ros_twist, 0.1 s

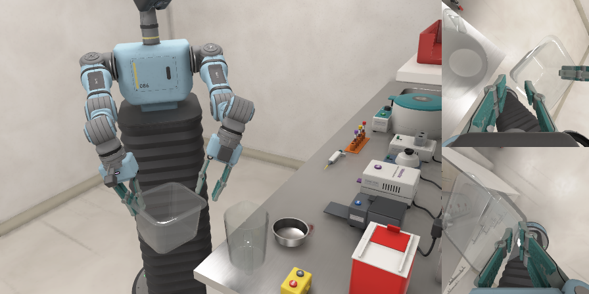R 561 -77 170, 2 24 -97, -16 -96 -24, 11. L 576 115 200, 13 -43 -89, -14 -90 42, 36. Camera 1411 38 708, -90 13 -42, 16 99 -5

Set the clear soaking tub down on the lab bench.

right_twist: {linear: {x: 0.000, y: 0.000, z: 0.000}, angular: {x: 0.00, y: 0.00, z: 0.00}}
right_gripper: {position: 0.000}
left_twist: {linear: {x: 0.000, y: 0.000, z: 0.000}, angular: {x: -0.03, y: -0.05, z: -0.08}}
left_gripper: {position: 0.036}
